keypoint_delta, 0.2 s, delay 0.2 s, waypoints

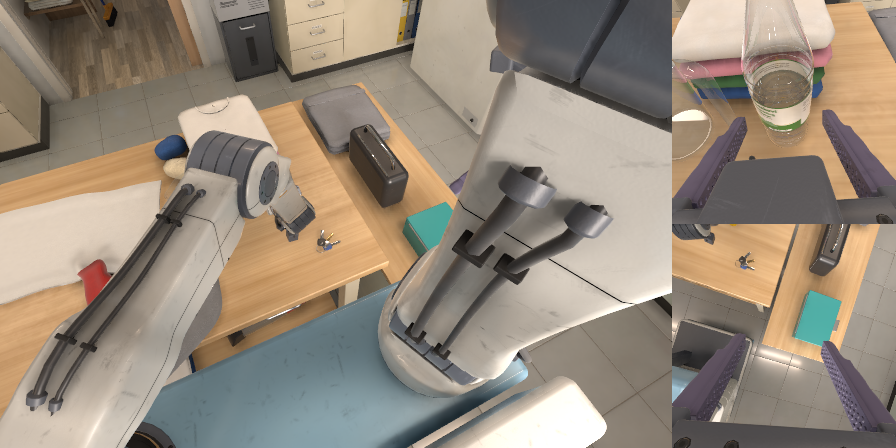R 210 374 342, -15 94 32, 79 -8 61, 80. L -175 714 579, -38 57 72, 89 0 47, 80. Camera 1661, 0 83 55, 100 0 0

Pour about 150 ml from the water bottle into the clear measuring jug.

R500500500 L477512541502499501501499501
